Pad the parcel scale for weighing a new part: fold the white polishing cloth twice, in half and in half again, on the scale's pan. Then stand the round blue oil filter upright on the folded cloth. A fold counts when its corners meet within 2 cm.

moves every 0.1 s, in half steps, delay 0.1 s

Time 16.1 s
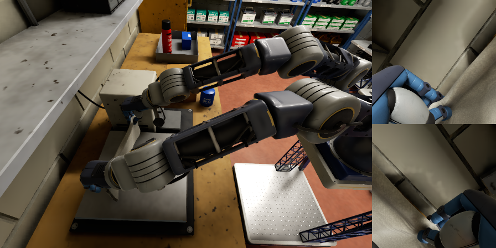C549 R457606344476597503404476512000t512530604i518539604m503538605r490538602e571546357 L451606292476597503596524488000t514473603i518462604m504467603r490462603e563551309

hold
hold
hold
hold
hold
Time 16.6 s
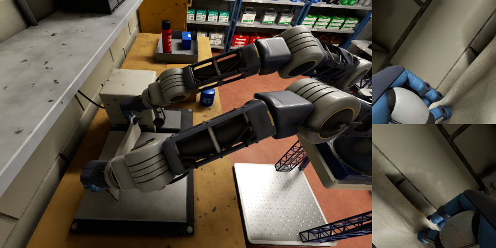C549 R457606344476597503404476512000t512530604i518539604m503538605r490538602e571546357 L451606292476597503596524488000t514473603i518462604m504467603r490462603e563551309

hold
hold
hold
hold
hold
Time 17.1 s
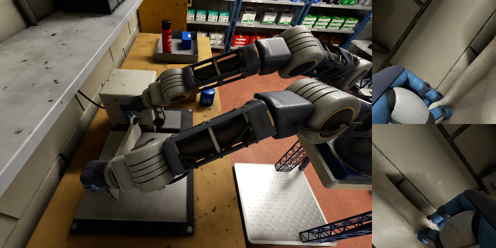C549 R457606344476597503404476512000t512530604i518539604m503538605r490538602e571546357 L451606292476597503596524488000t514473603i518462604m504467603r490462603e563551309

hold
hold
hold
Le503502488
Le503502478
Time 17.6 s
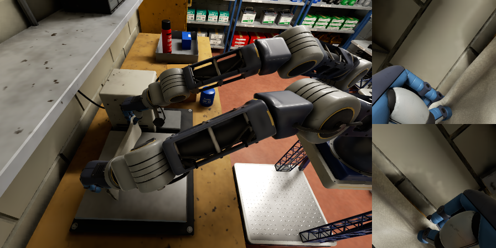C549 R457606344476597503404476512000t512530604i518539604m503538605r490538602e571546357 L451606292476597503596524488000t514473603i518462604m504467603r490462603e563551308

Le505502478
Le503504480
Le503506480
L502498500
Le503508482
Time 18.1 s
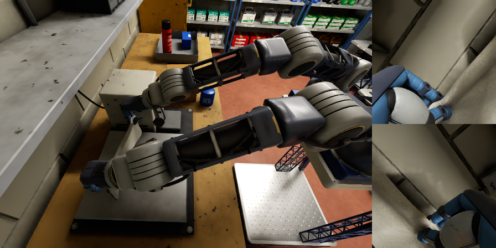C549 R457606344476597503404476512000t512530604i518539604m503538605r490538602e571547357 L451606292476597503596524488000t514473603i518462604m504467603r490462603e565551303

hold
Le505508480
hold
Le503510484
hold
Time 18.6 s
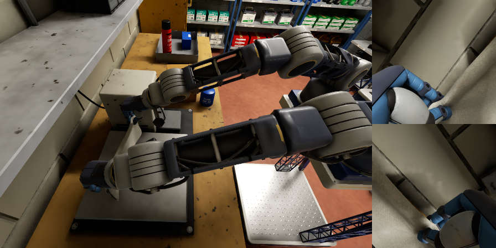C549 R457606344476597503404476512000t512530604i518539604m503538605r490538602e571546357 L451606292476597503596524488000t514473603i518462604m504467603r490462603e566552298

R502498502e500508492
R504500502e505508486 L506500500502500502500
R512506499500498504500 L512506499502500506500
R524514497501498512500 L524514497502500510500
R540526496501496518500 L540526496501500516500
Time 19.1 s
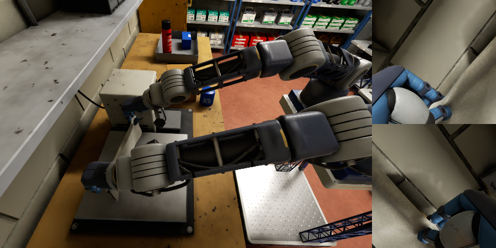C549 R458607344474596503404474511000t512530604i518539604m503538605r490538602e574545352 L452607292473596503596527489000t514473603i518462604m504467603r490462603e569549293

R552538494501494524500 L552538494503500522500
R556542495501494528500 L556544495503500526500
R558544495503492528500 L558544495503500528500
R558542495503492528500 L558538497505500530500
R558538495501494528500 L558536495505500530500
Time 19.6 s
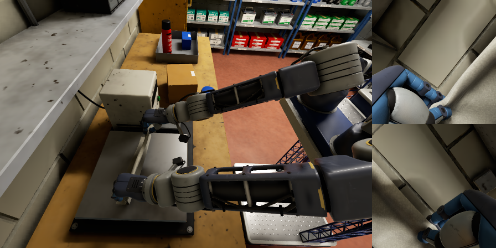C549 R471618342452588502413452504000t512530604i518539604m503538605r490538602e588551331 L465618290452588506587548490000t514472603i518461604m504467603r490462603e583555267

R556534494501494530500 L556532494505502530500
R554530496501494530500 L554530496503502528500
R554530496501496530500 L554530494503500528500
R552528496499496530500e548586460 L554530496505500528500
R550528496499494528500e545586470 L550528496505500528500e535564480
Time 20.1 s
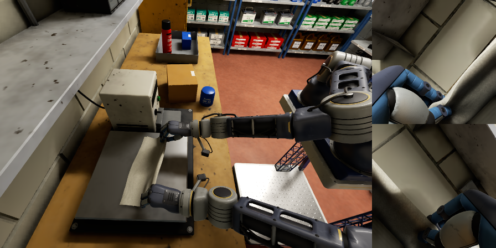C549 R486627340429571500429429500000t512530604i518539604m503538605r490538602e602572316 L480627288430571508570571492000t514472603i518461604m504467602r490462603e601582250

R544524498501494524500e537572480 L542522496503500524500e555600484
R534518499501496518500e520544491 L532514499501502518500
R522514499499498512500e510524496 L522512497502500510500
R510502500e500504500
Re500502500 L504502502500500502500
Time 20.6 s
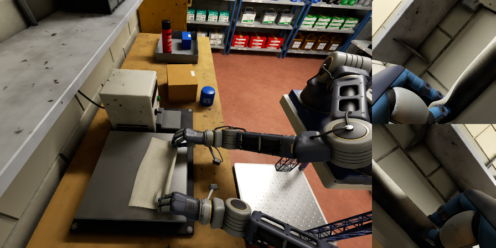C549 R494632339418557496443418498000t512530604i518539604m503538605r490538602e607582313 L488631288419558510558581494000t514472603i518461605m504467603r490462603e610599247

R502498502 L502498502
hold
hold
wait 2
R502498504
hold
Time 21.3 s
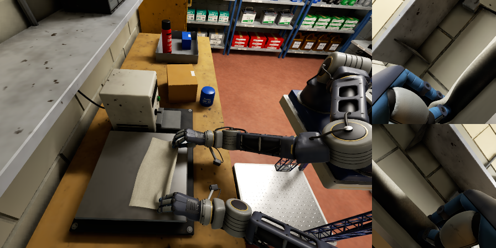C549 R494632339418557496443418498000t512530604i518539604m503538605r490538602e608582313 L488632288419557510557582494000t514472603i518461605m504467603r490462603e610599247

hold
hold
Re484480507
R502500502e463448516
Re451434528
Re450432534
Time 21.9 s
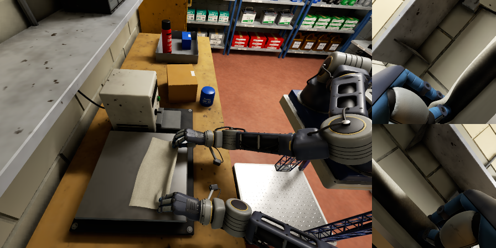C549 R494632340418557497443418498000t512530604i518539604m503538605r490538602e601573317 L488632288419557510557582494000t514472603i518461605m504467603r490462603e610599247

Re450436540 L502498502
Re450440546
Re450446550
Re450456554
Re451460558
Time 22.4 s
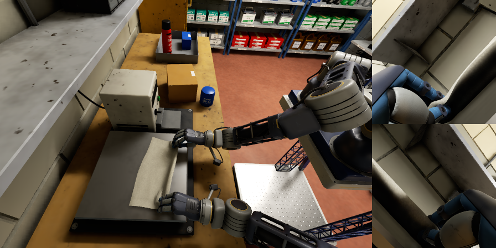C549 R494632340418557497443418498000t512530604i518539604m503538605r490538602e587558329 L488631288419557510557582494000t514472603i518461605m504467603r490462603e610599247

Re453464562
R502496502e457472560
Re472484541
hold
hold
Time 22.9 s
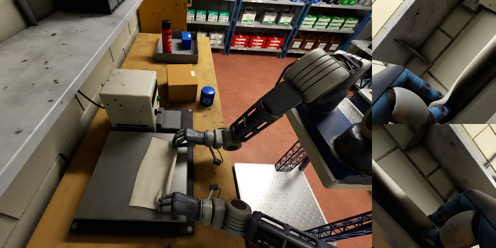C549 R494632340418557497443418498000t512530604i518539604m503538605r490538602e579552341 L488632288419557510557582494000t514472603i518461605m504467603r490462603e610599247

hold
hold
Le482464499
Le466430501
Le460420506
Le455420514
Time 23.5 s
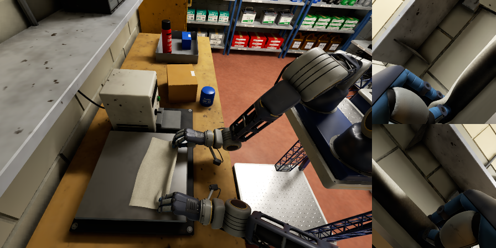C549 R494632340418557497443418498000t512530604i518539604m503538605r490538602e579552341 L488632288419557510557582494000t514472603i518461605m504467603r490462603e605587248

Le453424522
Re498502500 Le455430528
Le452436534
Le452440540
Le452440546
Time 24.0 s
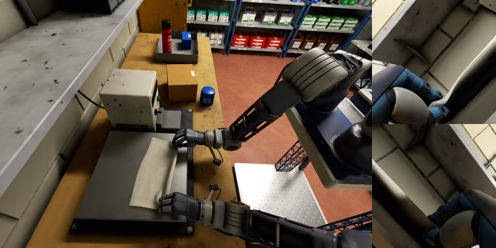C549 R494632340418557497443418498000t512530604i518539604m503538605r490538602e579552341 L488632288419557510557582494000t514471603i518461605m504467603r490462603e592568256

L502498502e452446552
Le454456554
Le455460558
Le455466562
R502498500 Le468476549
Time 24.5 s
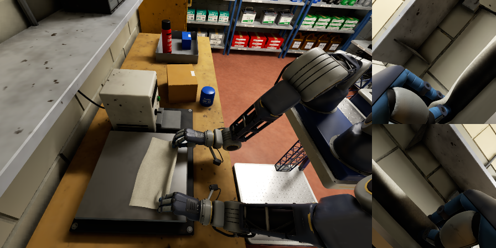C549 R494632340418557497443418498000t512530604i518539604m503538605r490538602e579552341 L488632288419557510557582494000t514471603i518461605m504467603r490462603e580556271

hold
L502498500
hold
hold
R504496502 L510498502500498500500
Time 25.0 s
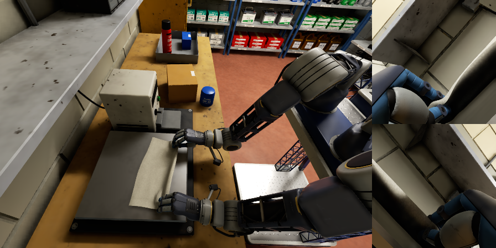C549 R494632340418557497443418498000t512530604i518539604m503538605r490538602e579552341 L488631288419557510557582494000t514471603i518461605m504467603r490462603e578555274

R506496502 L518498503498494500500
R508496502500502500500 L528498501498488500500
R510496502 L536498502500486500500
R510498500 L532498501500488500500
R506498500t507539476i496477486 L522498503500492500500t504466481
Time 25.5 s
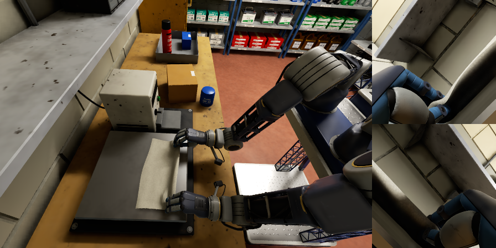C549 R496632340418558497442418498000t512530604i518539604m503538605r490538602e579551341 L495632288418558502558582499000t514471603i518461605m504467602r490462603e579552273

R504498500t505530485i498486492m501496496r499505501 L512498503t502474488i498515492m500500499r499495500
Rt502508497i500505500m500511501r500510501 Lt500492498i500495500m499485502r499488501
Rt501492500i500517502m500517501r500518501 Lt499507501i500487500m499474504r499482500
Rt501488500i500519500m499520501r500513500 Lt499511502i500482501m500477503r500487500
Rt501485501i499518500m499514500r501508499 Lt499514503i500482500m501485501r501492499
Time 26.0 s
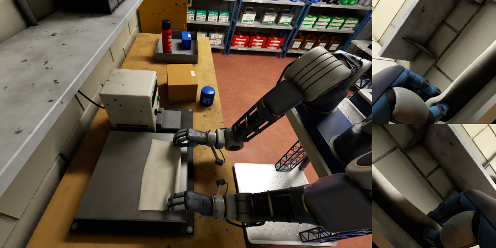C549 R496632340418558497442418498013t513527604i518552606m504553606r489553603e579551341 L496632288418558501558582500013t513474603i518450605m503445606r488447603e579552273

Rt500492501i500508500m500506500r500506499 Lt499507501i500490500m500495499r501494499
Rt500498501i500502500 Lt500502500i500498500m500499500
Ri500498500 Lr500497500
Rt500501500 Lm500501500
hold
hold
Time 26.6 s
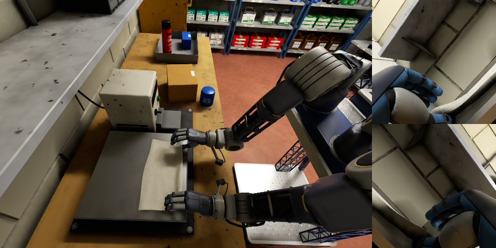C549 R496632340418558497442418498026t513520605i518559605m504559606r489559602e579551341 L496632288418558501558582500027t513480604i518441606m503441605r489441602e579552273

R510494502 L510494500
R518492503500500496500 L518492501498498498500
R530488501500500492500 L528488501498498494500
R540484502500500490500t500494500i500506500m500506500r500506500 L538484504500500490500t500505500i500494500m500494500r500494500
R540478510503496488500t500482500i500518500m500517500r500515501 L536480504499506488500t500517500i500482500m500482500r500483500
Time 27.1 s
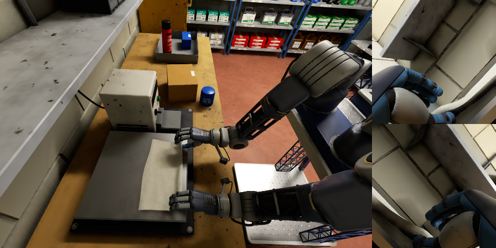C549 R502630340421562497438421498028t513519605i518559605m504560606r489560602e582545340 L501630288421561500561579500028t513481604i518441606m503441605r489440602e582546273

R537474524505492486500t500472499i500528500m500527500r500527501 L528478505495512488500t500521500i500479499m500480500r500482501
R532468539507488482500t500475498i500524499m500524500r501521501 L514478509491520488500m500484500r500484500
R526464549507484480500t500484498m500516499r500514499 L501478514487526487500
R522462555509482480500i500505499r500508499 L495476514485528487500i500497500
R522462557509480480500r500505499 L493474514485530487500
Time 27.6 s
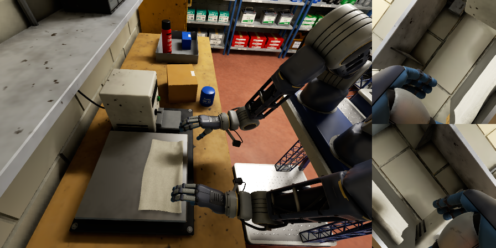C549 R510622350433574493427433485081t513490603i518588605m504589605r489587603e585528350 L504625291430571508568570480069t513502604i518420605m503420605r489420602e586535276

R522462557509480480500 L493474514487530487500
R522462557511480478500 L493476514487530487500
R522462555511480478500 L493476516485530487500
R524464555509480480500 L491476516485530487500
R521464557509480480500 L491478516487530487500
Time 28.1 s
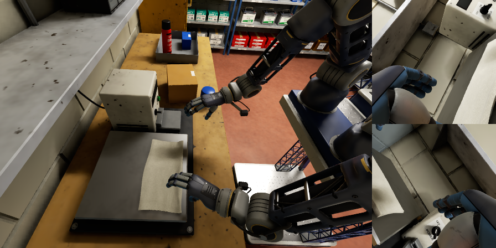C549 R516612366451586489421450465081t513490603i518588605m504589605r490590602e590512367 L502619295443580515566557451070t513502604i518419605m503420605r489420602e588527280

R521468557509480480500 L491480516487530487500
R521478559509482482500 L491486518485530487500
R519492563509484482500 L489496520485530487500
R519504565509484484500e496496538 L485504521487530487500
R519510567507486486500 L483510523487530487500
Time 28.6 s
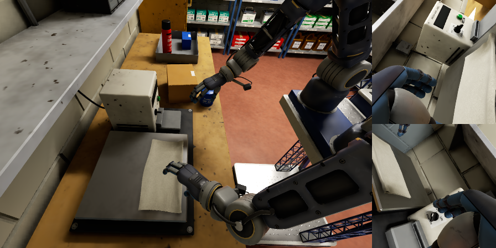C549 R522609383468594490421467448081t513490603i518588605m504589605r490590602e594505382 L499617300458589518554541427070t513502604i518419605m503420605r489419602e584527286

R519514565507486486500 L483512525485530487500
R517514567507486486500 L483512525485530487500
R517514567507486486500 L483510523487530487500
R519514567507486486500 L485512523487530487500
R519514565507488486500 L485512523485530487500
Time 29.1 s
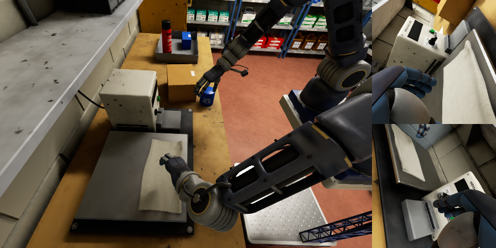C549 R527613401481598493425481436081t513490603i518588605m504589605r490590602e590507392 L494621306475596515534524409070t513502604i518419605m503420605r489419602e574534295

R517514567507488486500e477520521 L483512525485530487500
R517514567507486486500 L483512525487530487500
R519514565507486486500 L483512523486530489500
R517514563507488486500 L483510523486528489500
R516512557507490488500 L485510521486526489500
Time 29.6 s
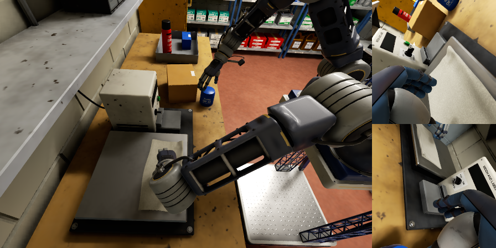C549 R532617419495600498432495427081t513490603i518588605m504589605r490590602e584513399 L489625312489599507508508401070t513502604i518419605m503420605r489419602e565549304

R512508543504492492500 L491508516490520492500
R509504528502494494500 L496504510494512496500
R505502512 L500500506
hold
L502498500500500500500
